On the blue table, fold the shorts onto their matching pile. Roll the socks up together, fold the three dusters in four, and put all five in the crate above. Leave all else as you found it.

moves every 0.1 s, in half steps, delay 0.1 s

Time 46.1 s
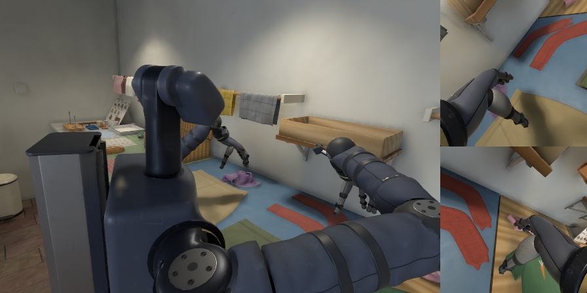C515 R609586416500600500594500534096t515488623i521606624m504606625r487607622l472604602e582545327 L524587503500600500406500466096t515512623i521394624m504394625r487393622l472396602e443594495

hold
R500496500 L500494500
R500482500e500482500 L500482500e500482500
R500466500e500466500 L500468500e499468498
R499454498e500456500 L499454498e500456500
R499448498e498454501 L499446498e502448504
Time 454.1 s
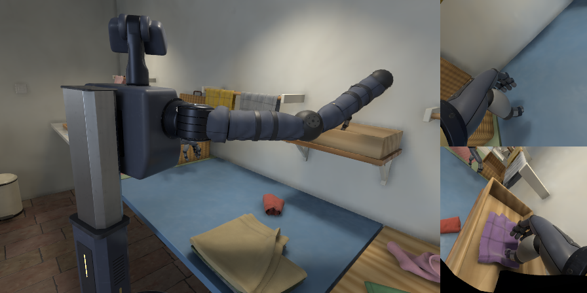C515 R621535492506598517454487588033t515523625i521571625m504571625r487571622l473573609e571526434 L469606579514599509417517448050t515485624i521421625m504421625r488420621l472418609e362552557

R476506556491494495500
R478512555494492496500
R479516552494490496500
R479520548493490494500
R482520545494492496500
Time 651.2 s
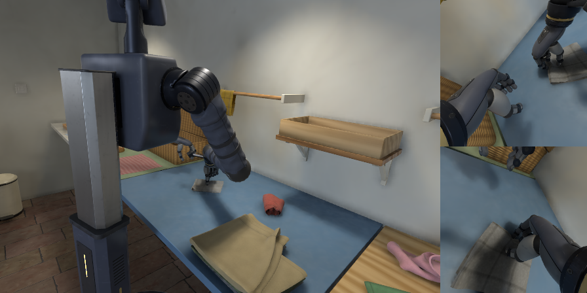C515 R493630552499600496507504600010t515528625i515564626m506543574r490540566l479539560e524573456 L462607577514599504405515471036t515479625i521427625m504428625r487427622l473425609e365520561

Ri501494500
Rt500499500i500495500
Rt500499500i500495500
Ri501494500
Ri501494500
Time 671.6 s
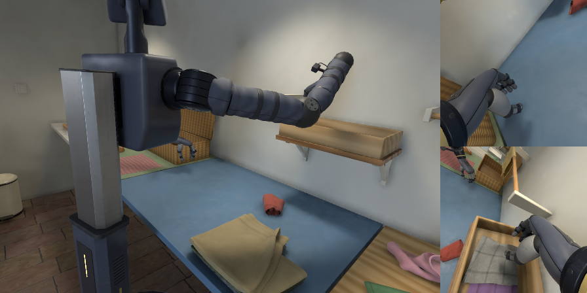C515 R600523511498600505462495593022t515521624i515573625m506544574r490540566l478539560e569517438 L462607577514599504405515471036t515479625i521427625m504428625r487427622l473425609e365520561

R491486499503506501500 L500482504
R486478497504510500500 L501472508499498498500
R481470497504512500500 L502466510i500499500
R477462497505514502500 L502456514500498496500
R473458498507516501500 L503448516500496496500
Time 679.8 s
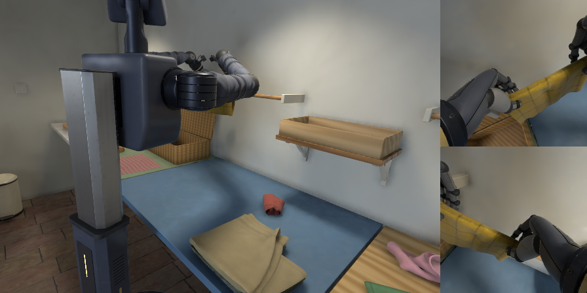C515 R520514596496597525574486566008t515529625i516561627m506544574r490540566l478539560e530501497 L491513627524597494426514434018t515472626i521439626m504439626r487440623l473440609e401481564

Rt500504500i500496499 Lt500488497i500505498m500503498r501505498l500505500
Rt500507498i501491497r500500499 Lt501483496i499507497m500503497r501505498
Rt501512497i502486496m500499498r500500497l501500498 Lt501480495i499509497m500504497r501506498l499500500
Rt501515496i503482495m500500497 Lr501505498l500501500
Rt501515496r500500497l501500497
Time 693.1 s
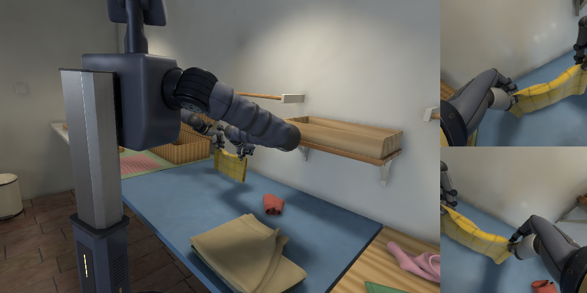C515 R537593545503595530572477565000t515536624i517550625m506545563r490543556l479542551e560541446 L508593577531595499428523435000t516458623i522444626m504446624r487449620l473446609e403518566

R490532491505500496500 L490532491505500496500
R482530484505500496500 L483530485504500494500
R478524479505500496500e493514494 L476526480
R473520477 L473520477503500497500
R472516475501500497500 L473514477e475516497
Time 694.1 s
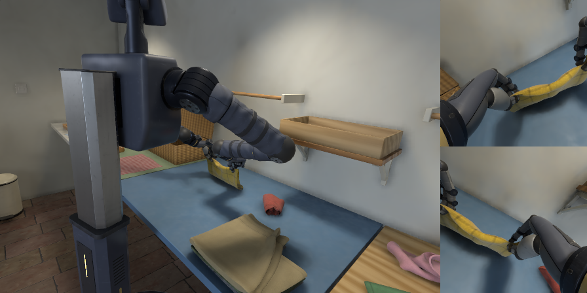C515 R526606534507594534571471564000t515536624i517550625m506545563r490543556l479542551e556550442 L496606567535594503429529436000t516458623i522444626m504446624r487449620l473446609e390532563

R474520479 L475520476e480516493
R475524478 L476522480e482516494
R478524479499500503500 L478524479498500501500
R478524479497500503500 L476524480497500503500
R478524479 L476526480
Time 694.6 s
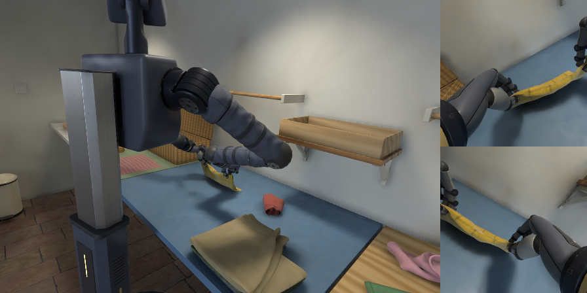C515 R519612528506594534571472564000t515536624i517550625m506545563r490543556l479542551e553554440 L490611561535594503429528436000t516458623i522444626m504446624r487449620l473446609e385536561

R479526481499500503500 L478526479499500503500
R479528481497500503500 L479526481497500503500
R477526481 L479526481
R479526481497500503500e489510500 L479526481497500503500
R480526483 L480524483
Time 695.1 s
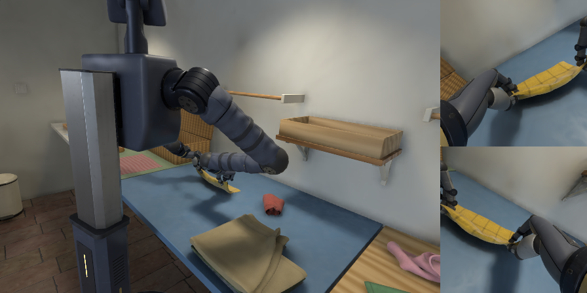C515 R513619523504595532572475565000t515536624i517550625m506545563r490543556l479542551e550558439 L483619555532595501428525435000t516458623i522444626m504446624r487449620l473446609e382541559

R483524485 L483524485498500501500e496508495
R486522486499500503500 L486524486498500501500e498508496
R489520489497500503500 L489520489497500503500e498508494
R490518491 L490520491e498510494
R491514493498500501500 L492516492
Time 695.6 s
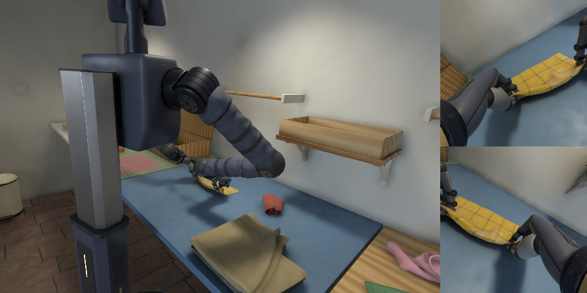C515 R509625519502595530572478565000t515536624i517550625m506545563r490543556l479542551e548561438 L479625551530595499428522435000t516458623i522444626m504446624r487449620l473446609e381543557

R493512494498500501500 L493514494
R496510495 L497508497498500501500
R498508496 L497506497
R499504498 L499504498
hold
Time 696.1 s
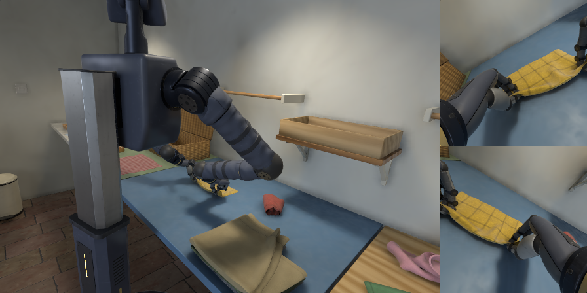C515 R507628518502596529573479566000t515536624i517550625m506545563r490543556l479542551e547562438 L478628550530595498427521434000t516458623i522444626m504446624r487449620l473446609e381545556

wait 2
Rt502517494i503484493l500500501 L499498498t501486494i498510496m501502499r500498501l499499500
R499498498t501505498i501499498m500499504r500499502l501499503 Lt500499499i499499499m500494501r500490502l499493501
Rt500490500i499516500m500499508r500498507l501498507 L497498499t499515501i499488500m500487501r500486501l499485501
R499496498t499485501i498522501m500500508r500498509l500499505 L497496499t500521501i500485500m500484501r500482500l500483500
R497496499t499483501i497522501m500499507l500499503 L497496499t500521501i500484500m500487500l500490500
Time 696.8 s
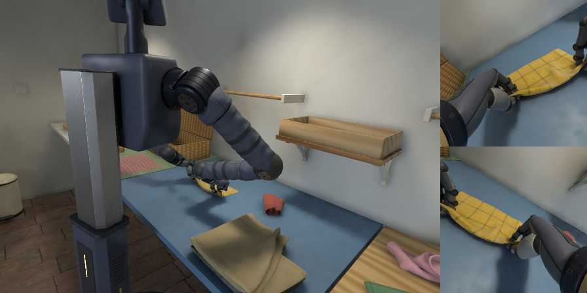C515 R507628518502596529573479566002t516534623i517557624m506544569r490541561l479540555e547562438 L478628550530595498428521434011t515464623i521439625m504437625r487438622l472436610e380544556

R497496499t500491500i499511500r500500504l500500502 L499496498t500511500i500492500m500493500r500491500l501492499
R497496499t500497500m500500502 L499496498l500495499
R499496498i500499500m500500501l500500502 L497496499
R499498498
R499498498 L499498498
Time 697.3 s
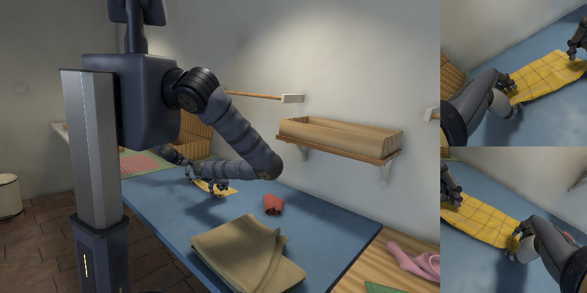C515 R506627517502596529573479566022t515521624i515573625m507544574r490541566l479540559e547562437 L477627550530595498428521434037t515479624i521427625m504427625r487427621l472425609e380544557

R497496499l500499501 L499496498
R497492499 L499492498
R497484497 L497484497
R498476496 L497476497
R497472497e510488502 L497472497
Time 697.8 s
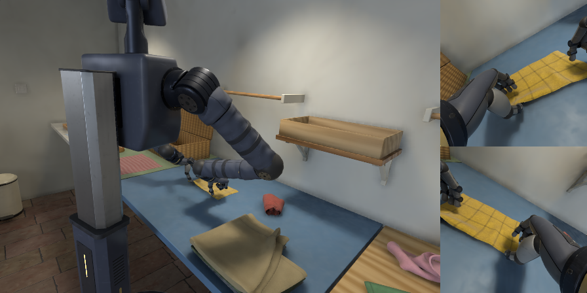C515 R506624517502596529573479565022t515521624i515572625m507543574r490541566l478539560e548562437 L477624549530595498428521434037t515479624i521427625m504427625r487427621l472425609e378542557

R497470497e509488505 L497470497
R497474499 L497474499
R497480499 L499480498
R500488500 L499488498
hold
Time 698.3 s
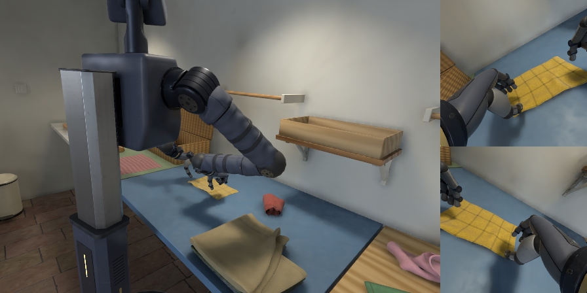C515 R505618516501596529573479565022t515521624i515572625m507543574r490541566l478539560e549560438 L476617548530595498428521434037t515479624i521427625m504427625r487427621l472425609e377539558

hold
hold
Re495508489
Re482524468
Re473536455
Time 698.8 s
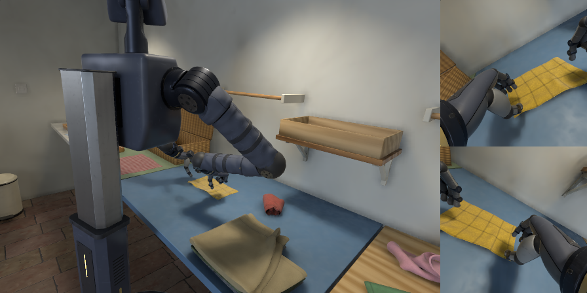C515 R505617516501596529573479566022t515521624i515572625m507543574r490541566l478539560e549560437 L476617549530595498428521434037t515479624i521427625m504427625r487427621l472425609e377539558

R499500498e466538451
Re460538452 L500498500
Re457536453
Re453536455
Re449534456
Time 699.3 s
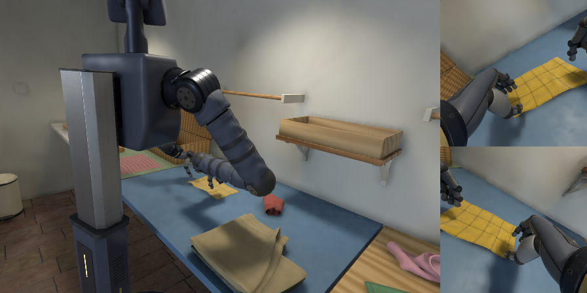C515 R505617516501596529572479566022t515521624i515572625m507543574r490541566l478539560e536572422 L476617549530595498428521434037t515479624i521427625m504427625r487427621l472425609e377539558

Re444532459
Re440530460
Re453522472
hold
hold
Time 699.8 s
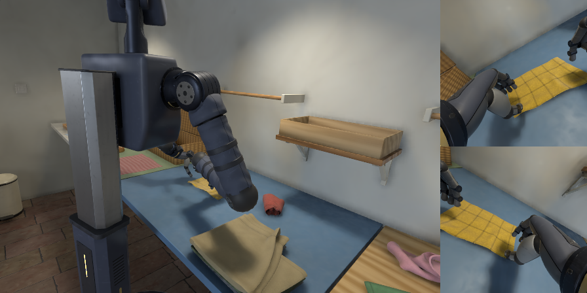C515 R505617516501596529573479566022t515521624i515572625m507543574r490541566l478539560e524579414 L476617548530595498428521434037t515479624i521427625m504427625r487427621l472425609e377539558

R501498502500496500500t500498500i500503500 L499498503501500502500
R502496504498492501500t500489500i500511500 L498498505501502502500
R502494506498490501500t500483500i500517500 L494496507e498486505
R502492506496486500500 L491494510501502502500
R502490510496480500500 L491492515503504501500
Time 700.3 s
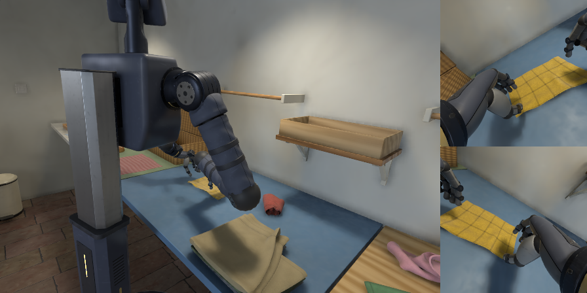C515 R505616517499596527567481572044t515507625i515588626m507543574r490541566l478539560e528577415 L475616550529596498426521436037t515479624i521427625m504427625r487427621l472425609e376536559

R504488514496476500500 L491492515501506502500
R502488514493472499500 L489488520502506504500
R503488516493470499500 L488488522503506503500
R501486519493468499500 L485488521503506503500
R501488519493466499500 L484488524502508504500
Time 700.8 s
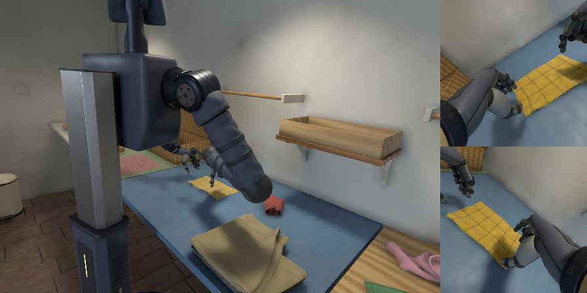C515 R506613521494598520545485588048t515504624i515590625m507543574r490541566l478539560e538571419 L471613555526597499422520440037t515479624i521427625m504427625r487427621l472425609e373531561

R499490518495466498500 L486488523501508502500
R499492518497468497500 L488490522501506502500
R497494519497468497500 L488490522503506503500
R497496519496466495500 L488492522503506503500
R497498519496466495500 L487492525503508503500
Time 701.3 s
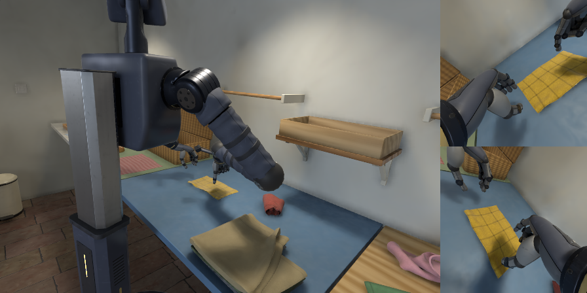C515 R505611526492599513514488598048t515504624i515590625m507543574r490541566l478539560e546564426 L468611562524597499418520446037t515479624i521427625m504427625r487427621l472425609e369525561

R495500519497466497500 L487492525503510503500
R495502519497466497500e527470534 L487492525502510504500
R494504518497468497500e524470537 L489492524502508504500
R495508519496468495500 L489494524504508505500
R493510520496466495500 L489494524504510505500
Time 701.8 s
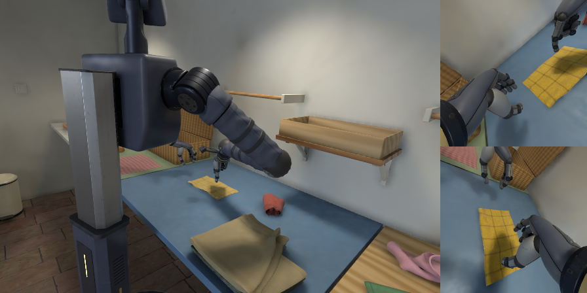C515 R504612531493600507482492598048t515504624i515590625m507543574r490541566l478539560e553556436 L464609569520598500413518454037t515479624i521427625m504427625r487427621l472425609e368519562

R493512520497466497500 L489494524503510503500
R493516518497468497500 L489494526503510503500
R493522518496468495500 L489496524503510503500
R493526520498468494500 L489496524503510503500
R493528520498468496500 L490498522503510503500
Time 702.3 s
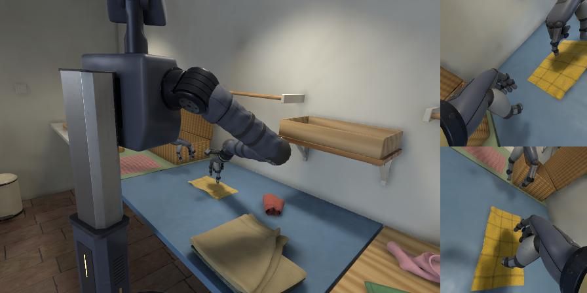C515 R502618537496600502452496588048t515504624i515590625m507543574r490541566l478539560e554551448 L461607576518598501408517463037t515479624i521427625m504427625r487427621l472425609e368514563

R493530518498472496500 L493498520504508505500
R494528518498476496500 L494498516502506506500
R495526513498478496500 L495498513503506503500
R496522510499482498500 L496500510503504501500
R497518508499486498500 L496500506501502502500
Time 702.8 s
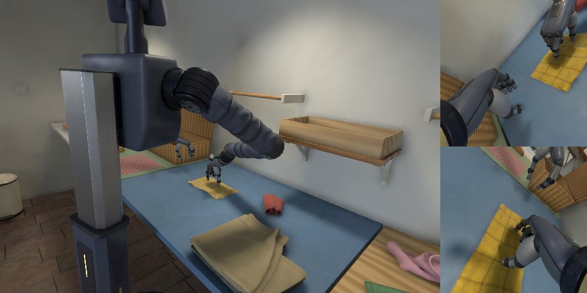C515 R500625541499600500434499575048t515504624i515590625m507543574r490541566l478539560e550550457 L459607580515599503406515470037t515479624i521427625m504427625r487427621l472425609e370510564

R498514505499490498500 L498500505501502502500
R497508503499492498500 L500500504501502502500
L499500503
R500502500
hold
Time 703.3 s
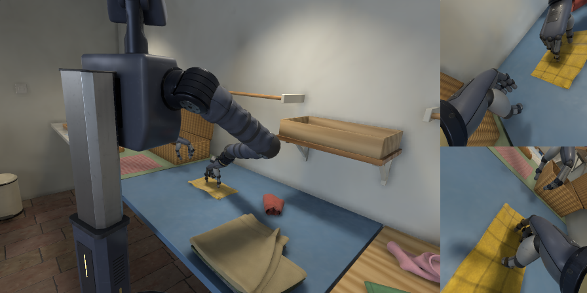C515 R500628542500600499429500571048t515504624i515590625m507543574r490541566l478539560e548551459 L459607581514599504405514471037t515479624i521427625m504427625r487427621l472425609e371509564

hold
R500502500503500501500t500504500i500497500
R499504498t500505500i500495500r500500499l501500499
R501506497t500503500i500497500r500499500l501500500
R501506497501500502500t500506500i500494500r500500499l500500499
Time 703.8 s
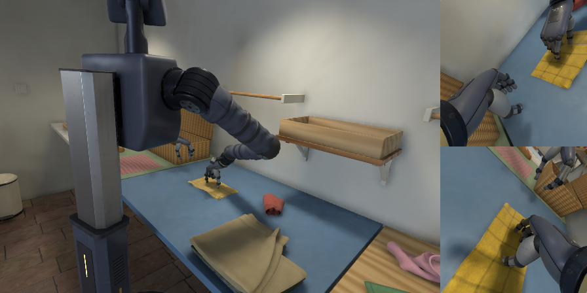C515 R500628542500600500429499571042t515507624i515586625m507543574r490540566l479539559e548552459 L459607581514599504405514471037t515479624i521427625m504427625r487427621l472425609e371509564

R499506498t500499500i500501500r500500501l500501500
R499504498t500499500i500501500
Rl500500501
hold
R500500500
Rr500500499
hold
R500502500
R500506500
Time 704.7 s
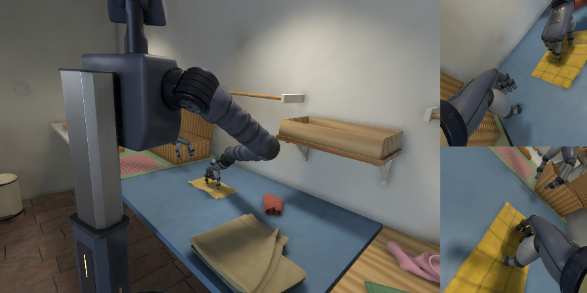C515 R500630541499600501429499571043t515507624i515586625m507543574r490540566l478539560e548552458 L459607581514599504405514471037t515479624i521427625m504427625r487427621l472425609e371509564

hold
R500502500
R500504500
hold
R499506498
Rt500501500
hold
R501508497t500502500
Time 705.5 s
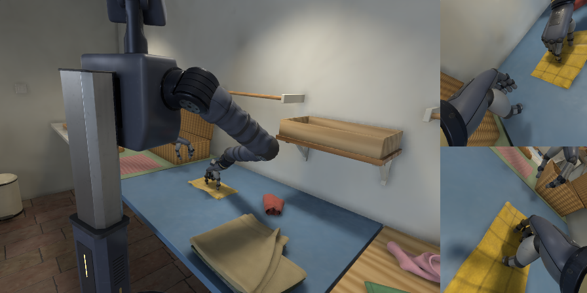C515 R500630542499600501429499571043t515507624i515586625m507543574r490540566l478539560e547553459 L458607581514599504405514471037t515479624i521427625m504427625r487427621l472425609e371509564

hold
hold
Rt500506500i500495500
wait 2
Ri500495500
Rt500506500i500495500
Ri500495500
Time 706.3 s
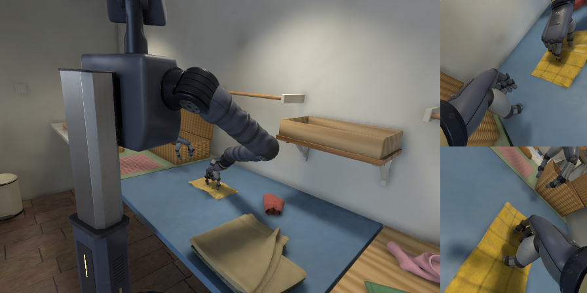C515 R500630542499600501429499571038t515509624i515580625m507543574r490540566l478539560e547553459 L458607581514599504405514471037t515479624i521427625m504427625r487427621l472425609e371509564

Ri500495500
Rt500505500i500495500
Rt500505501i500495500
Rt500506501i500495500
Ri500494500
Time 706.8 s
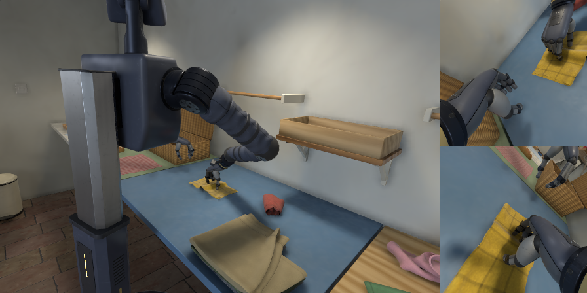C515 R500630542499600501429499571033t514511625i515575626m507543574r490540566l478539560e547553458 L458607581514599504405514471037t515479624i521427625m504427625r487427621l472425609e371509564

Ri500494500
R500508500i500494500
Ri500494500
Rt500505500i500494500
Ri501493500
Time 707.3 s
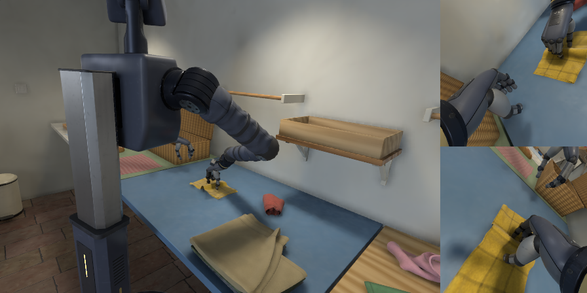C515 R500630542499600500429499571028t515512625i515567626m507543574r490540566l478539560e547553459 L458607581514599504405514471037t515479624i521427625m504427625r487427621l472425609e371509564

Rt501506500i501493500
Rt501507500i501493500
Ri501493499
R501508497501500502500t500507499i501493499
Rt500508500i501493500
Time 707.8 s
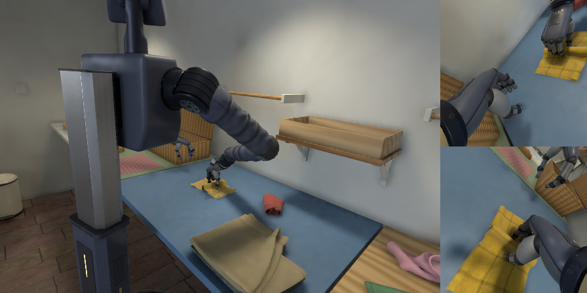C515 R500630542499600501429499571020t515516625i516557625m507543574r490540566l478539560e547553458 L458607581514599504405514471037t515479624i521427625m504427625r487427621l472425609e371509564

R499506498
Rt500507500i500495500
R499508498t501509499i501493498
Rt501509499
Rt501508500
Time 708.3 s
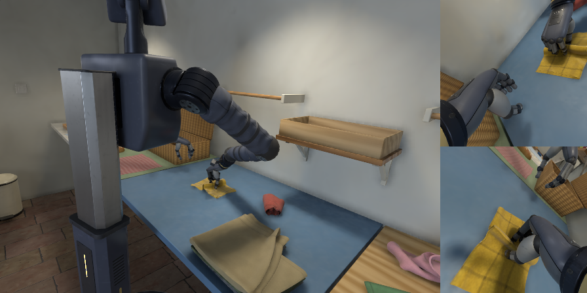C515 R500630542499600501429498571006t515524625i517547624m507543574r490540566l478539560e548553458 L458607581514599504405514471037t515479624i521427625m504427625r487427621l472425609e371509564

Rt500507500
Rt500504499i500501500
Rt501515496i501491496m500500499r500500499l501500498
Rt503524492i504481490m500500497r500500497l501500497
Rt503531489i505477486
